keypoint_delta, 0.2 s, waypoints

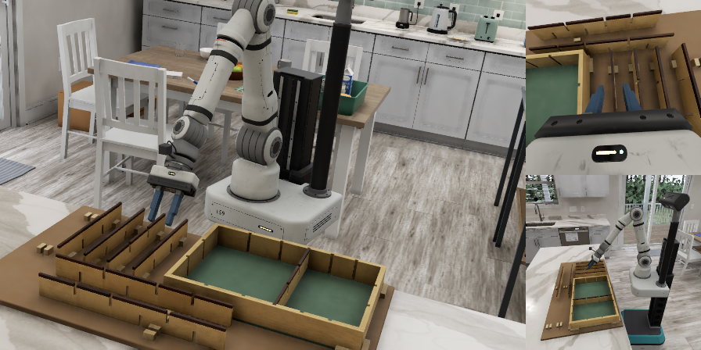R -168 701 1395, -19 77 -61, -95 2 32, 34. Base. Camera 835, 4 38 93, 99 -11 0

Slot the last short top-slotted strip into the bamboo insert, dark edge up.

R462504514495495495495493495 B500500500
